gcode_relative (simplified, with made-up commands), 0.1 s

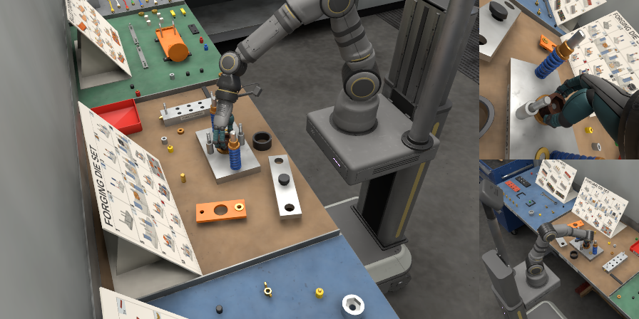R 482 -9 56, 0 0 -100, 71 71 0, 38, tips 13 11 104, 20 61 105, 5 62 105. Base. Camera 707 864 825, -21 -70 -69, -94 34 -5

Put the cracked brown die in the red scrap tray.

G91 G1 X-0.1 Y-0.1 Z4.9 A0.0 B0.0 C0.0 S22.9
